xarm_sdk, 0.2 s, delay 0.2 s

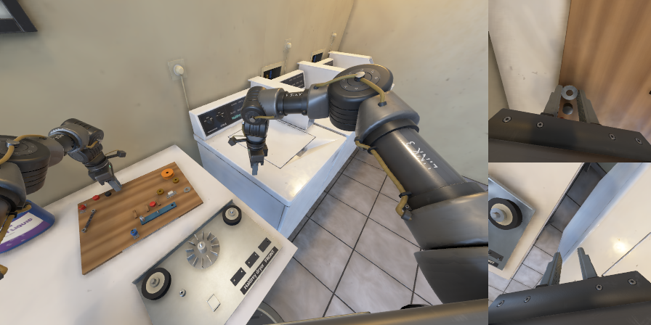R 595 -89 128, 0 0 -100, 100 1 0, 31. L 632 516 37, 0 0 -100, -86 -51 0, 29. Base. Camera 133 -7 613, 72 -6 -69, -9 -100 0
right.set_servo_cartesian([594.6, -89.3, 127.6, 179.9, -0.1, 90.8])
right.set_gripper_position(238)
left.set_servo_cartesian([632.5, 515.7, 36.6, 179.9, 0.0, -59.1])
left.set_gripper_position(224)
base.move(0.0, 0.0, 0.0)

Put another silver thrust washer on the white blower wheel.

right.set_servo_cartesian([594.0, -89.6, 128.0, 179.9, -0.1, 90.8])
left.set_servo_cartesian([586.5, 454.1, 80.0, 180.0, 0.1, -66.5])
left.set_gripper_position(147)
